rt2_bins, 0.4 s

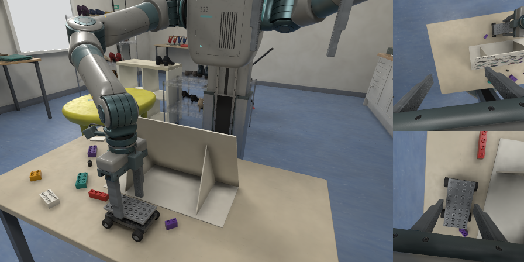R 675 -37 813, 0 0 -100, -100 0 0, 74. L 551 287 1215, 0 0 -100, 0 -100 0, 128. Base. Camera 1050 301 1249, -84 -34 -42, -39 92 3

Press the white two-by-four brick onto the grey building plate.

0 135 66 140 128 127 112 155 128 128 128 128 128 128 0 128 128 128
